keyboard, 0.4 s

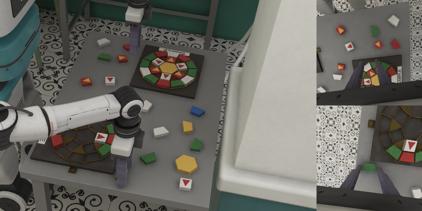R -12 1028 841, 0 100 0, 18 0 98, 57. L -3 946 1301, 0 100 0, 18 0 98, 37. Base. Camera 1896, 5 68 73, 100 -8 0

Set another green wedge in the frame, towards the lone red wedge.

R> r2 x17
